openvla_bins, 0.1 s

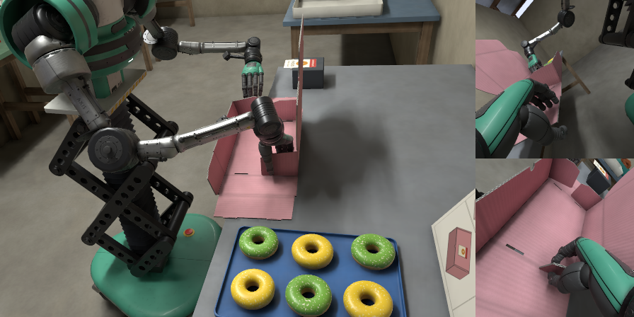R 86 30 1038, 9 88 47, 23 -48 85, 24, tips 15 42 122, 21 54 121, 3 108 126, -12 109 120, -28 79 109. L 39 -212 1425, 4 100 8, 14 -8 99, 44, tips 15 -17 124, 21 -76 125, 4 -77 125, -12 -77 121, -28 -78 110. Base. Camera 1442, -10 -82 -56

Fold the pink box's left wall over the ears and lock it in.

128 128 128 128 128 128 25 128 128 128 128 128 128 128 128 128 128 128 128 128 128 128 128 125 123 128 128 128 118 128 128 128 128 128 128 128 128 128 128 128 128 128 128 128 128 128 128
